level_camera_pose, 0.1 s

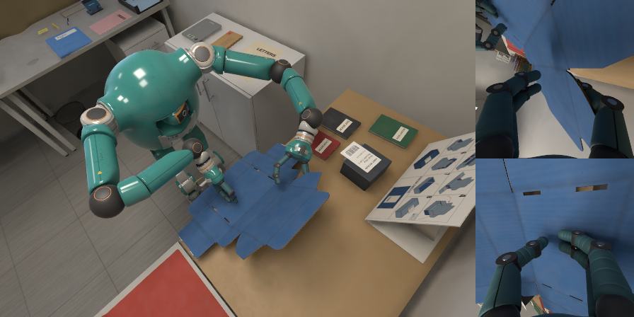R -141 846 382, 46 76 -47, -52 65 55, 15, tips 0 -19 145, 12 13 145, -12 14 145. L 57 764 389, -43 41 -80, 89 35 -30, 45, tips 0 32 145, 12 -29 146, -12 -29 146. Base. Camera 1678, -12 83 54, 99 14 0
R465711346546576453448565555015t500500500i500500500m500500500 L514691347457541420589535470045t500500500i500500500m500500500 B500500500

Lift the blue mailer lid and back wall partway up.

R465714345545576453448565555030i500516505m500514505 L509688354450540423586514451054t500505501i500496501m500496501
